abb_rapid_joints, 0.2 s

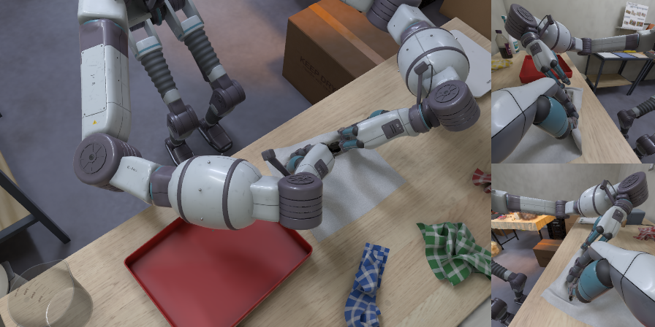R joints 108 32 -59 78 119 -98 -27, 720 -79 915, -56 1 -83, 2 100 0, 2, tips 19 47 153, 32 69 155, 6 69 155. L joints 109 32 -60 75 120 -100 -28, 728 87 913, -59 -1 -81, -2 100 0, 0, tips 22 -55 149, 29 -67 153, 6 -67 153. Torso joints 278. Base. Camera 1069 -467 1790, -41 29 -87, 58 82 0
T_ROB_R: MoveAbsJ [108.3,32.2,-59.2,78.4,119.2,-98.3,-26.9], vmax, fine, tool0;
T_ROB_R: g_MoveTo 1.7;
T_ROB_R: Set_thumb [19.4,47.2,152.8];
T_ROB_R: Set_index [31.9,69.5,155.1];
T_ROB_R: Set_middle [5.9,69.0,154.8];
T_ROB_L: MoveAbsJ [108.9,31.6,-59.9,75.3,120.3,-99.9,-27.8], vmax, fine, tool0;
T_ROB_L: g_MoveTo 0.0;
T_ROB_L: Set_thumb [21.7,-55.4,149.1];
T_ROB_L: Set_index [29.2,-67.1,152.9];
T_ROB_L: Set_middle [6.1,-66.6,152.6];
Set_torso [277.9];
Set_base [0.0,0.0,0.0];

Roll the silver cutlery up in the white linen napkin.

T_ROB_R: MoveAbsJ [107.7,35.8,-58.6,86.7,115.3,-92.5,-24.7], vmax, fine, tool0;
T_ROB_R: g_MoveTo 54.9;
T_ROB_R: Set_thumb [20.4,18.9,153.3];
T_ROB_R: Set_index [31.3,97.7,155.2];
T_ROB_R: Set_middle [5.9,92.8,154.7];
T_ROB_L: Set_thumb [25.0,-75.9,139.5];
T_ROB_L: Set_index [28.9,-49.6,145.0];
T_ROB_L: Set_middle [6.5,-60.5,149.6];
